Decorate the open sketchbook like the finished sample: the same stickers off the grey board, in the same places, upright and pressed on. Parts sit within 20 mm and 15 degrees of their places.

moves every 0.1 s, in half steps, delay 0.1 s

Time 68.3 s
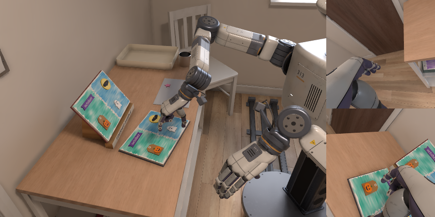C536 R500669443500600500402500479053t516500624i515594625m507544574r490541566l479539559e541606530 L544647361500600500596500530096t515512623i521394624m504394625r487393622l472396602e623636318

R529474502
R519484501
R507492501
R503496501
hold
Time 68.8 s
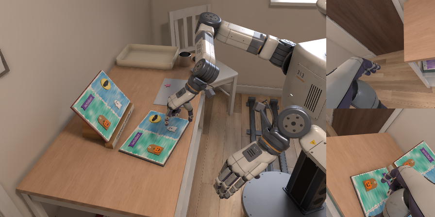C536 R507662444500600500402500479054t515500624i515594625m507544574r490541566l479539559e543602532 L544647361500600500596500530096t515512623i521394624m504394625r487393622l472396602e623636318

hold
hold
hold
hold
hold
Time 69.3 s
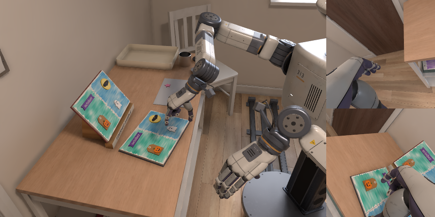C536 R507662444500600500402500479054t515500624i515594625m507544574r490541566l479539559e543602532 L544647361500600500596500530096t515512623i521394624m504394625r487393622l472396602e623636318

hold
hold
hold
hold
hold
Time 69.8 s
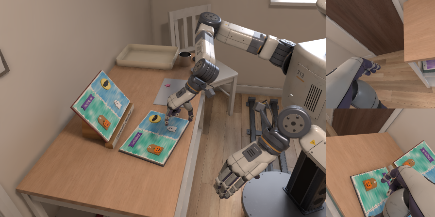C536 R507662444500600500402500479054t515500624i515594625m507544574r490541566l479539559e543602532 L544647361500600500596500530096t515512623i521394624m504394625r487393622l472396602e623636318

done
